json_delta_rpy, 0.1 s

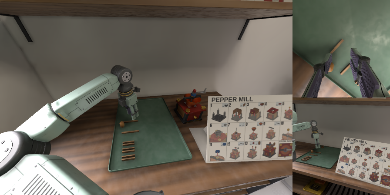R 653 112 100, 10 -7 -99, -60 -80 0, 42. Base. Camera 244 5 495, 82 5 -57, 6 -100 0

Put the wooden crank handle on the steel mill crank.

{"arm": {"position": {"x": -5.1, "y": 17.1, "z": -6.8}, "rotation": {"roll": -0.1, "pitch": -0.1, "yaw": 2.3}}}
